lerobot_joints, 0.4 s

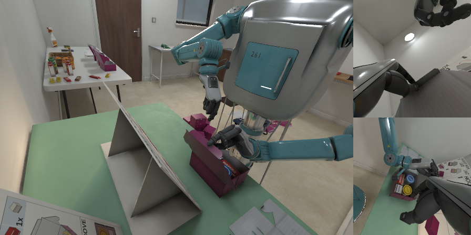R joints 55 25 -67 113 53 -80 13, 376 -20 183, -9 -17 -98, 45 87 -19, 32, tips 15 14 125, 15 79 125, 6 43 74. L joints 27 31 -74 82 -102 -70 138, 507 123 183, 97 -20 -16, -16 1 -99, 0, tips 15 -43 124, 16 -55 126, 6 -45 63. Torso joints 401. Base. Camera 810 326 465, -55 -66 -51, -80 59 10
{"right_j1.pos": 54.9, "right_j2.pos": 25.0, "right_j3.pos": -67.1, "right_j4.pos": 112.8, "right_j5.pos": 53.1, "right_j6.pos": -80.5, "right_j7.pos": 13.2, "right_grip.pos": 33, "right_thumb_x.pos": 15.3, "right_thumb_y.pos": 14.3, "right_thumb_z.pos": 124.9, "right_index_x.pos": 14.9, "right_index_y.pos": 78.8, "right_index_z.pos": 125.5, "right_middle_x.pos": 6.4, "right_middle_y.pos": 43.3, "right_middle_z.pos": 73.8, "left_j1.pos": 27.3, "left_j2.pos": 30.5, "left_j3.pos": -73.9, "left_j4.pos": 82.4, "left_j5.pos": -102.3, "left_j6.pos": -69.7, "left_j7.pos": 137.9, "left_grip.pos": 0, "left_thumb_x.pos": 15.3, "left_thumb_y.pos": -43.1, "left_thumb_z.pos": 124.0, "left_index_x.pos": 16.1, "left_index_y.pos": -55.3, "left_index_z.pos": 125.8, "left_middle_x.pos": 6.4, "left_middle_y.pos": -45.0, "left_middle_z.pos": 62.6, "t1.pos": 400.8, "forward.pos": 0.0, "left.pos": 0.0, "turn_left.pos": 0.0}

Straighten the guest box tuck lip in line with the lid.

{"right_j1.pos": 54.9, "right_j2.pos": 25.0, "right_j3.pos": -67.1, "right_j4.pos": 112.8, "right_j5.pos": 53.1, "right_j6.pos": -80.5, "right_j7.pos": 13.2, "right_grip.pos": 33, "right_thumb_x.pos": 15.2, "right_thumb_y.pos": 14.1, "right_thumb_z.pos": 124.9, "right_index_x.pos": 14.9, "right_index_y.pos": 78.2, "right_index_z.pos": 125.5, "right_middle_x.pos": 6.4, "right_middle_y.pos": 43.3, "right_middle_z.pos": 73.9, "left_j1.pos": 25.9, "left_j2.pos": 32.3, "left_j3.pos": -73.2, "left_j4.pos": 86.9, "left_j5.pos": -100.1, "left_j6.pos": -68.2, "left_j7.pos": 134.7, "left_grip.pos": 0, "left_thumb_x.pos": 16.5, "left_thumb_y.pos": -49.1, "left_thumb_z.pos": 122.1, "left_index_x.pos": 17.4, "left_index_y.pos": -46.7, "left_index_z.pos": 123.0, "left_middle_x.pos": 6.3, "left_middle_y.pos": -45.0, "left_middle_z.pos": 62.4, "t1.pos": 400.8, "forward.pos": 0.0, "left.pos": 0.0, "turn_left.pos": 0.0}
